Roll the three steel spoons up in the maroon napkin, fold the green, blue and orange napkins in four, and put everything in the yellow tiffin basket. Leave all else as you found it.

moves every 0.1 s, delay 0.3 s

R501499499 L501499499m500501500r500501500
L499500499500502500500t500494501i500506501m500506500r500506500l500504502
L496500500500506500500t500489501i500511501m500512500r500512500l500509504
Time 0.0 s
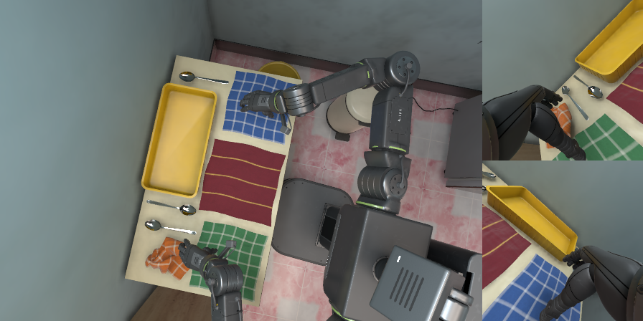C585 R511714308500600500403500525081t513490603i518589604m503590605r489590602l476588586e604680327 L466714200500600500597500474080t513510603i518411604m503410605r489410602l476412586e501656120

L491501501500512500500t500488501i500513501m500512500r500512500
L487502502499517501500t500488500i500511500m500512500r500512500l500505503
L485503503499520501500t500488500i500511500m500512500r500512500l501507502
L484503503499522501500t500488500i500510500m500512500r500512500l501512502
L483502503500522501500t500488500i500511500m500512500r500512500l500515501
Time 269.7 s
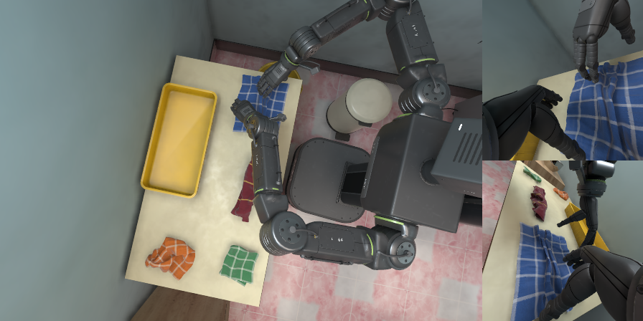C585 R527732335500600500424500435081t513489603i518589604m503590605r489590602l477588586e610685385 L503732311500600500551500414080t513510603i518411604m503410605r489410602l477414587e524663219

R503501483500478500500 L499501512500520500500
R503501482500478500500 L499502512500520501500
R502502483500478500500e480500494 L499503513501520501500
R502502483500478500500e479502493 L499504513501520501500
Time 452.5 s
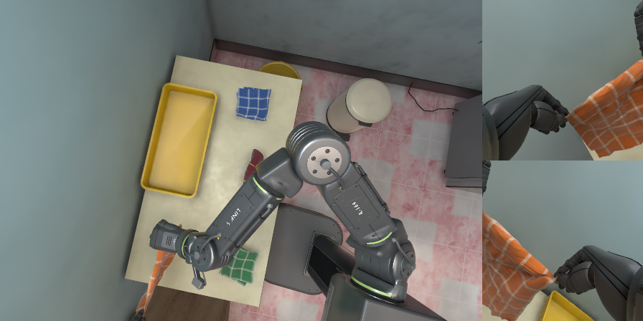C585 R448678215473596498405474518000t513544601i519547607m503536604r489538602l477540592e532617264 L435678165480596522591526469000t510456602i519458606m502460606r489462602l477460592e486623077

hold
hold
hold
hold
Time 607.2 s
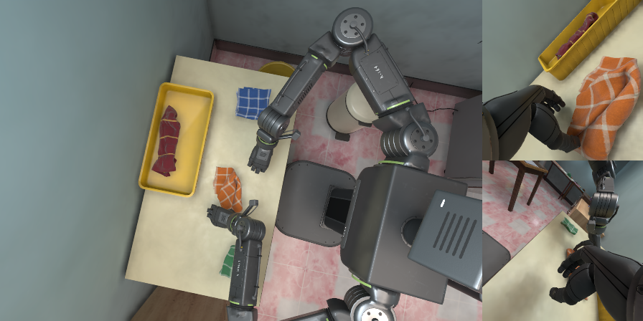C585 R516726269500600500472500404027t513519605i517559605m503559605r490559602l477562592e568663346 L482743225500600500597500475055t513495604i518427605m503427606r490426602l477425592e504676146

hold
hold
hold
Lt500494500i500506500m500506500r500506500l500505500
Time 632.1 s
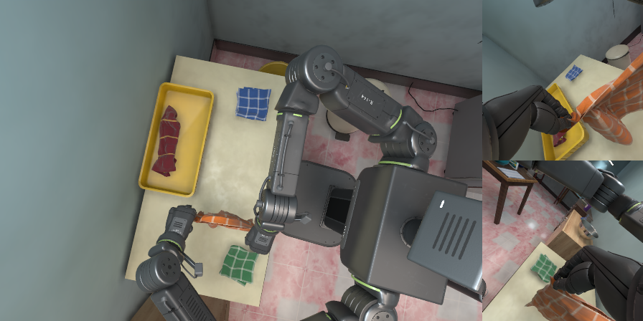C585 R513686214499600500471500404000t512532606i518543606m503541606r490539602l477539592e537638309 L464686227500600500477500403000t511466605i518460605m503460606r490462602l477460592e503652149

R500519501 L502519500
R500522502 L502522501
R501523504499500500500e498511504 L503523503
R502523507498500500500e500513508 L503522507
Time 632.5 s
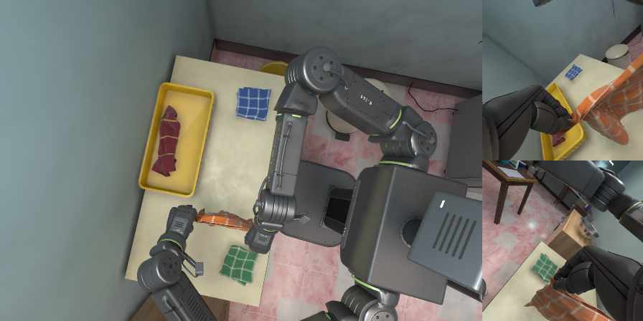C585 R513688214500600500471500404000t512532606i518543606m503541606r490539602l477539592e536639309 L465688227500600500478500403000t511466605i518460605m503460606r490462602l477460592e503653148

R503522511497500501500e503512513 L504522510
R504520514496500501500 L505520513
R505519516496500501500 L505519514499500500500
R506518516496500501500 L505518516
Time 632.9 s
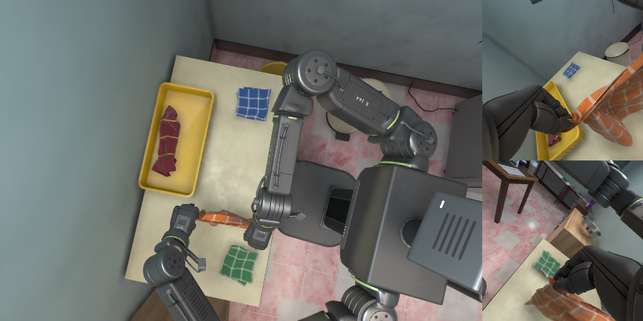C585 R512695215500600500471499404000t512532606i518543606m503541606r490538602l477539592e536643310 L465695227500600500478500403000t511466605i518460605m503460606r490462602l477460592e503657148

R506518517497500501500 L505517516498500501500e495504514
R506517517497500501500 L506517517e496502513
R506517517497500501500 L506517517498500501500
R507517517496500501500 L506516518
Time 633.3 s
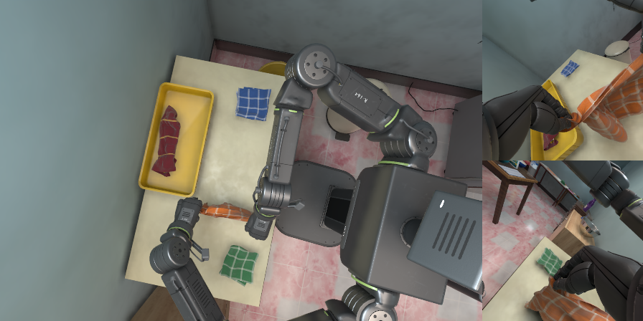C585 R513702220499600495471495404000t512532606i518543606m503541606r490538602l477539592e537647315 L466702232500600500478500403000t511466605i518460605m503460606r490462602l477460592e501659150

R506517518496500501500 L506516518498500501500
R506517518496500501500 L506516518
R506517518497500501500 L506516517498500501500
R507516517497500501500 L506515517
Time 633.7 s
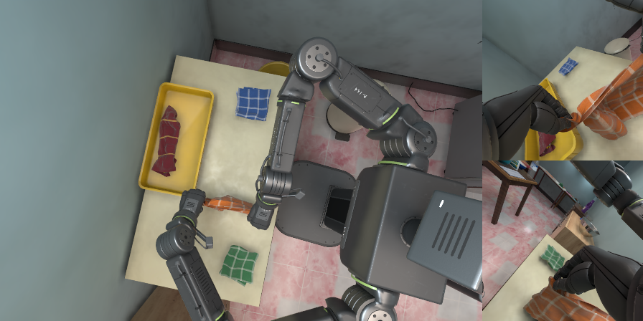C585 R515708225497600491471491405000t512532606i518543606m503541606r490538602l477539592e541652322 L468708237499600497478497403000t511466605i518460605m503460606r490462602l477460592e500660154

R507516518497500501500e514512516 L506515517498500501500
R507516518497500501500e515509517 L506516518498500501500
R506516518497500501500e515510516 L505516518498500501500
R506516517497500501500 L506516518498500501500
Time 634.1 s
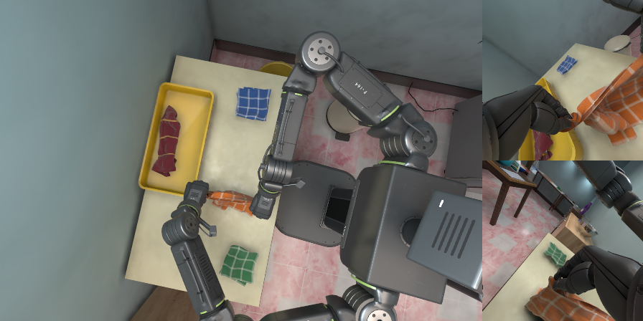C585 R516713231496599487471486405000t512532606i518543606m503541606r490538602l477539592e545657328 L469713243499600495478495403000t511466605i518460605m503460606r490462602l477460592e499662159

R506516517497500501500 L506515518498500501500
R506516518497500501500 L506515518497500501500
R506516518497500501500 L506515518497500501500
R507516518497500501500 L505516518497500501500
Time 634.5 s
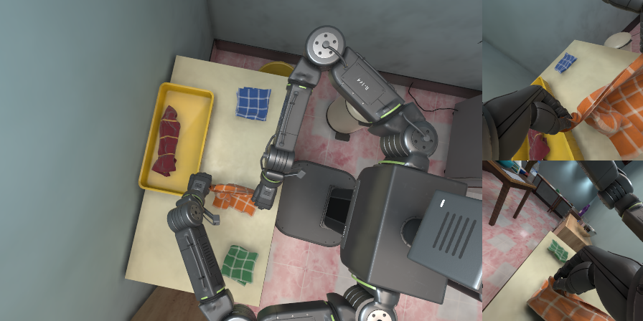C585 R518719236495598483471482406000t512532606i518543606m503541606r490538602l477539592e550660333 L471719249498600493478493403000t511466605i518460605m503460606r490462602l477460592e498663165

R507516517497500501500 L506516518497500501500
R506516517497500501500 L506515518497500501500
R506515517497500501500 L506515517497500501500
R506515518 L506515517497500501500
